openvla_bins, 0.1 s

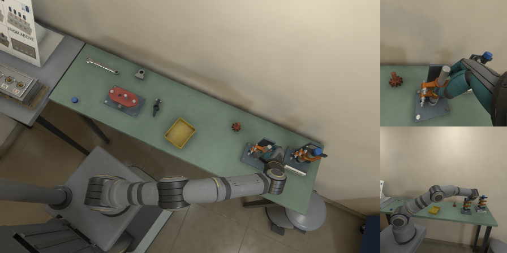R 290 90 1000, -29 -11 95, 86 -46 21, 12, tips 12 21 104, 13 54 105, 5 38 53. Base. Camera 1084, 6 -32 -95

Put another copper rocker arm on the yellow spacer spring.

128 128 129 128 128 128 0 128 128 128 128 128 128 128 128 128 128 128 128
